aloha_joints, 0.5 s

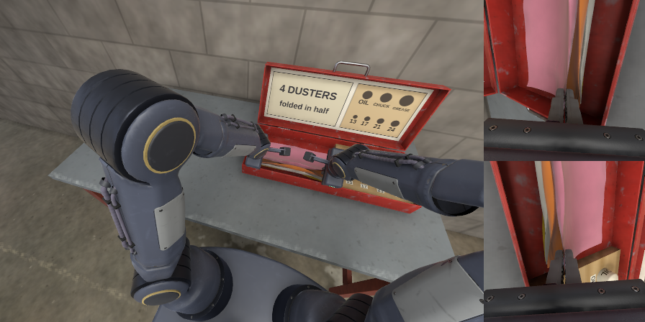R joints -44 23 -34 118 -38 20 -47, 486 -149 51, 51 0 -86, 86 1 51, 3. L joints -57 31 -41 116 -29 20 -46, 486 90 52, 51 0 -86, -86 0 -51, 2. Torso joints 384. Base. Camera 44 22 590, 59 18 -79, 29 -96 0
[-0.999, 0.541, -0.712, 2.019, -0.498, 0.343, -0.800, 0.02, -0.770, 0.407, -0.595, 2.066, -0.664, 0.341, -0.820, 0.03, 0.384, 0.000, 0.000, 0.000]

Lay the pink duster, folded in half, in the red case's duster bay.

[-1.045, 0.536, -0.742, 2.064, -0.508, 0.329, -0.763, 0.00, -0.807, 0.392, -0.625, 2.111, -0.690, 0.332, -0.785, 0.05, 0.384, 0.000, 0.000, 0.000]
